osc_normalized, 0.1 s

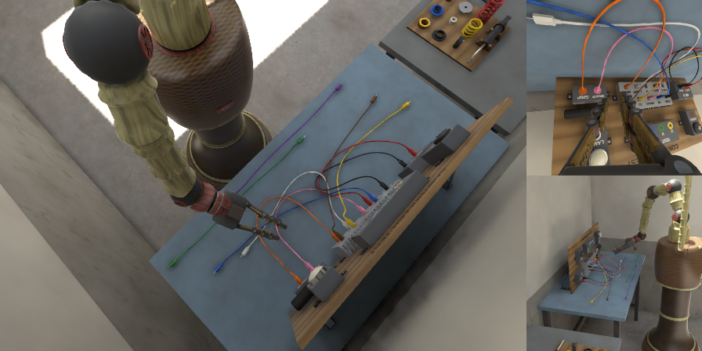R 604 -83 149, 71 51 -49, -53 84 10, 24. Base. Camera 679 -135 1046, -25 12 -96, 55 83 -4

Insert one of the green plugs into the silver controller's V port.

[-0.088, 0.087, 0.000, 0.011, 0.027, 0.110, 0.64, 0.000, 0.000, 0.000]
